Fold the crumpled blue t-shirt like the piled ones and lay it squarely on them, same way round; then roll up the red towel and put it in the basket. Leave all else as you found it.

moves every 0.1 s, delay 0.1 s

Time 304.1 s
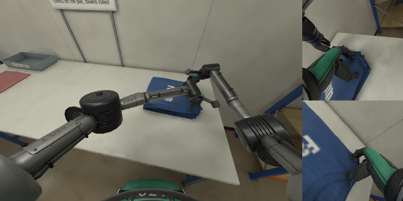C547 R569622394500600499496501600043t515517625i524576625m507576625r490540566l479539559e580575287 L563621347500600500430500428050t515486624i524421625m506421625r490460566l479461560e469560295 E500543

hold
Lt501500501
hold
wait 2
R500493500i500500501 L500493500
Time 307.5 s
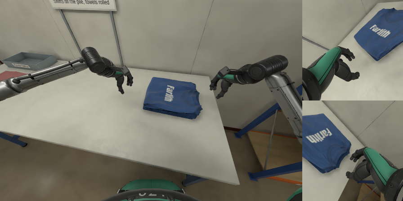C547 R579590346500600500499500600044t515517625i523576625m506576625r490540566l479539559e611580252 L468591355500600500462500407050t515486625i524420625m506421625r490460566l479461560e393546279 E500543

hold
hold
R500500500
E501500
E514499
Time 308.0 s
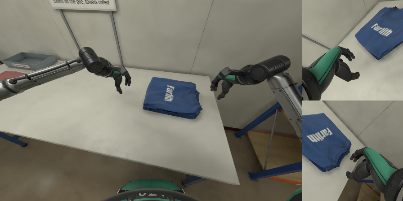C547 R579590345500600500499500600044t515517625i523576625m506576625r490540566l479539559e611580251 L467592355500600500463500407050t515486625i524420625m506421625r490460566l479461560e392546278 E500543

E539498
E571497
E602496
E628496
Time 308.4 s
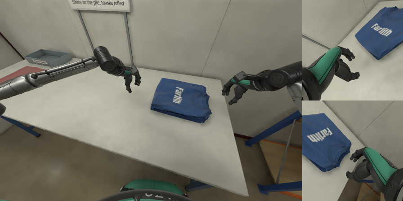C547 R594591333500600500512500599044t515517625i523576625m506576625r490540566l479539559e613580237 L484592359500600500451500413050t515486625i524420625m506421625r490460566l479461560e399546292 E508543

E646495
E655495
E654494
E643495
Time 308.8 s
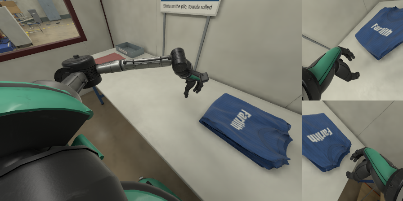C545 R635591265500600500565500576044t515517625i523576625m506576625r490540566l479539559e598581174 L558593347500600500411500454050t515486625i524420625m506421625r490460566l479461560e450547338 E541542

E622495
E594497
E560498
hold
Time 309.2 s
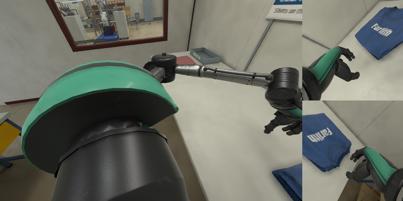C541 R633593188500600500596500530044t515517625i523576625m506576625r490540566l479539559e553582131 L611594299500600500400500509050t515486625i524420625m506421625r490460566l479461560e516548349 E573540

hold
hold
hold
hold
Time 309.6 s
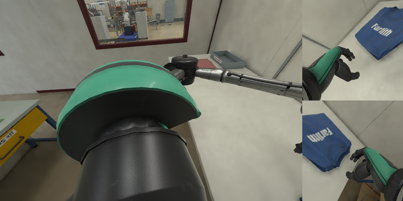C541 R628593174500600500598500519044t515517625i523576625m506576625r490540566l479539559e542582126 L618594287500600500402500520050t515486625i524420625m506421625r490460566l479461560e528548347 E580540

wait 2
E491500
E469502
E439504
E407507
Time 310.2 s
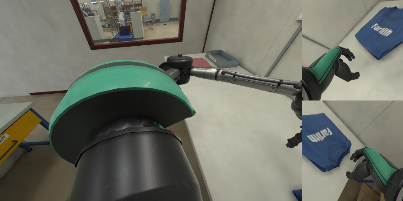C541 R632593183500600500597500526044t515517625i523576625m506576625r490540566l479539559e549582129 L614594295500600500401500513050t515486625i524420625m506421625r490460566l479461560e520548348 E576540

E379509
E358510
E346511
E345511
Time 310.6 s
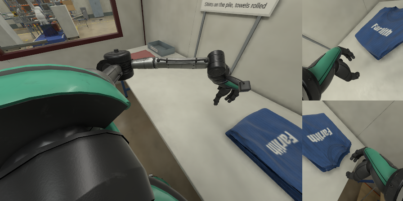C545 R638591254500600500571500570044t515517625i523576625m506576625r490540566l479539559e593581166 L567592342500600500407500462050t515486625i524420625m506421625r490460566l479461560e460547342 E546542

E353511
E371509
E397507
E429505
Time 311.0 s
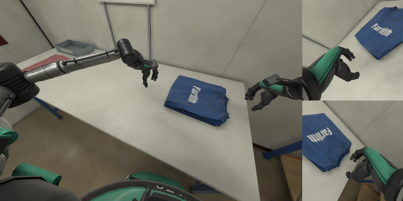C549 R599590329500600500517500599044t515517625i523576625m506576625r490540566l479539559e613579231 L490591360500600500447500415050t515486625i524420625m506421625r490460566l479461560e403545297 E511545

hold
hold
hold
hold
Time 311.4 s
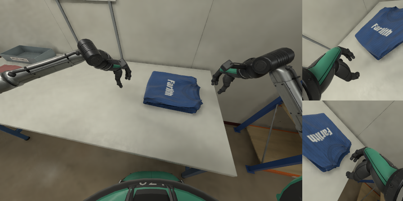C550 R579590345500600500499500600044t515517625i523576625m506576625r490540566l479539559e611579252 L467591356500600500463500407050t515486625i524420625m506421625r490460566l479461560e392545278 E500546

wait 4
B500502500
B500505500
B500508499
B499510499
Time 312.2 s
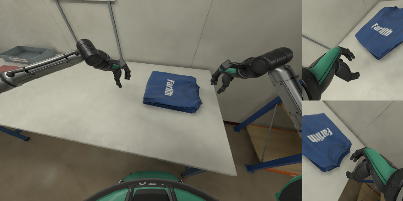C550 R579590346500600500499500600044t515517625i523576625m506576625r490540566l479539559e610579252 L466591356500600500463500407050t515486625i524420625m506421625r490460566l479461560e391545278 E500546

B499513499
B499516499
B499519498
B499521498
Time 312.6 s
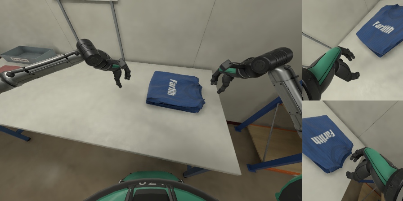C550 R579590346500600500499500600044t515517625i523576625m506576625r490540566l479539559e611579252 L466591356500600500463500407050t515486625i524420625m506421625r490460566l479461560e392545278 E500546

B499523498
B499526498
B498529498
B498531497
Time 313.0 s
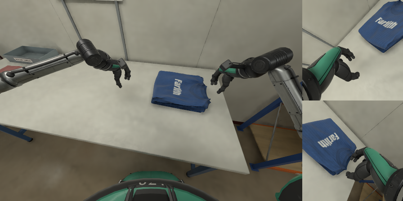C550 R579590346500600500499500600044t515517625i523576625m506576625r490540566l479539559e611579252 L466591356500600500463500407050t515486625i524420625m506421625r490460566l479461560e392545278 E500546

B498533497
B498536497
B498539497
B498541497
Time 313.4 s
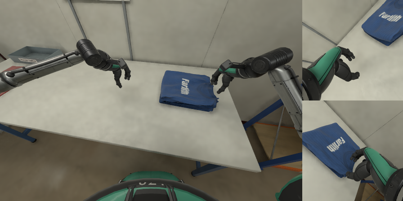C550 R579590346500600500499500600044t515517625i523576625m506576625r490540566l479539559e611579252 L466591356500600500463500407050t515486625i524420625m506421625r490460566l479461560e392545278 E500546

B498542497
B498544496
B498547496
B498549496
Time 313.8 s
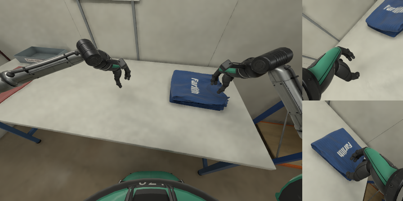C550 R579590346500600500499500600044t515517625i523576625m506576625r490540566l479539559e611579252 L466591356500600500463500407050t515486625i524420625m506421625r490460566l479461560e392545278 E500546

B497550496
B497552495
B497554495
B498556495
